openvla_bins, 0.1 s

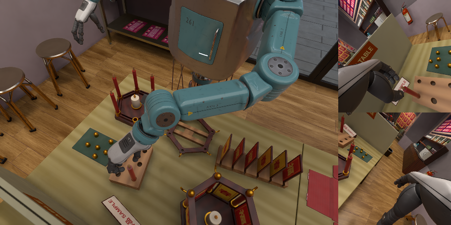R -346 -342 827, -3 60 80, -66 59 -47, 96, tips 15 -12 123, 24 105 124, 6 106 125. L -118 142 530, -3 60 80, 85 -40 33, 28, tips 14 -25 124, 24 -68 126, 7 -69 125. Base. Camera 1500, 3 -60 -80

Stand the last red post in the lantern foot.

128 128 128 128 128 128 255 128 128 128 128 128 128 128 128 128 128 130 131 128 128 128 76 128 128 128 128 128 128 128 128 128 128 128 128
